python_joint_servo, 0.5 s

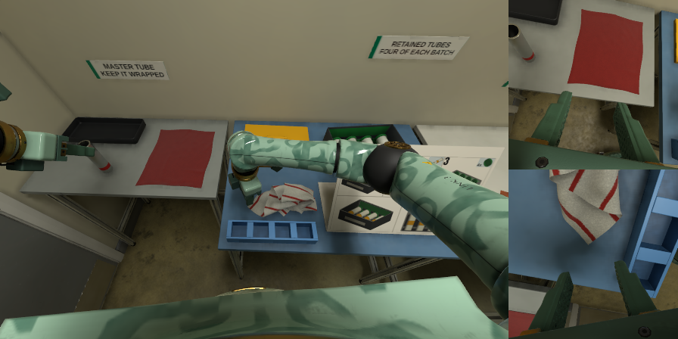R joints 61 11 -88 80 90 -97 172, 418 -6 109, 0 2 -100, -95 -31 -1, 47. L joints 28 83 -30 126 83 -70 52, 440 367 323, 57 -12 -81, -19 -98 1, 47. Torso joints 472. Base. Camera 101 -6 680, 58 -5 -81, -8 -100 0
right.servo_j([1.072, 0.184, -1.533, 1.401, 1.571, -1.685, 3.009])
right.gripper.move(0.047)
left.servo_j([0.489, 1.447, -0.528, 2.195, 1.452, -1.216, 0.916])
left.gripper.move(0.047)
torso.move(0.472)
base.move(0.000, 0.000, 0.000)

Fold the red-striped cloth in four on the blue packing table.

right.servo_j([1.056, 0.224, -1.507, 1.409, 1.566, -1.641, 2.927])
left.servo_j([0.487, 1.448, -0.528, 2.193, 1.452, -1.212, 0.914])
